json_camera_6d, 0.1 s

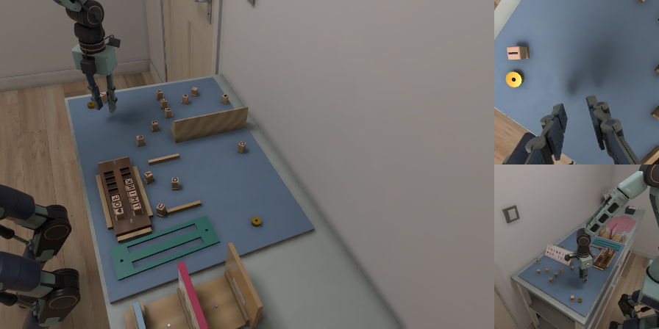R -431 -186 1079, -11 70 71, 98 20 -6, 31. Base. Camera 781, 11 -69 -72
{"arm": {"position": [-0.431, -0.186, 1.079], "rotation": [0.183, -0.686, 0.704, 0.977, 0.204, -0.055], "gripper": 0.031}, "base": [0.000, 0.000, 0.000]}

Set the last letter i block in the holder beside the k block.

{"arm": {"position": [-0.455, -0.222, 1.113], "rotation": [0.301, -0.660, 0.689, 0.947, 0.292, -0.135], "gripper": 0.031}, "base": [0.000, 0.000, 0.000]}
